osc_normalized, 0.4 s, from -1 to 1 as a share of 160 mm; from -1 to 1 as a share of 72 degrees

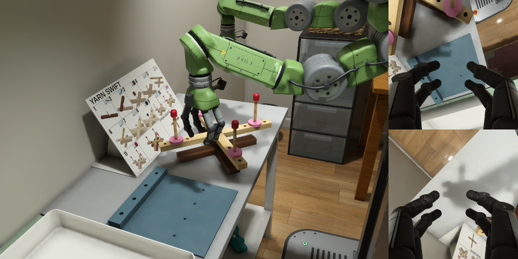R 558 -332 189, 0 0 -100, -72 70 0, 45, tips 19 -30 147, 18 30 147, -18 30 146, -18 -30 146. L 447 274 212, -1 -1 -100, -89 45 0, 44, tips 19 30 147, 18 -30 146, -18 -30 146, -18 30 146. Base. Camera 143 1050 703, 34 -80 -49, -93 -36 -5

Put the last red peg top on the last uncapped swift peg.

[-0.004, 0.003, 0.004, 0.000, 0.000, 0.000, 0.29, 0.000, 0.000, 0.000, 0.000, 0.000, 0.000, 0.000, 0.000, 0.000, 0.000, 0.000, 0.000, -0.182, 0.337, -0.112, 0.000, 0.000, 0.000, 0.30, 0.000, 0.000, 0.000, 0.000, 0.000, 0.000, 0.000, 0.000, 0.000, 0.000, 0.000, 0.000, 0.000, 0.000, 0.000]
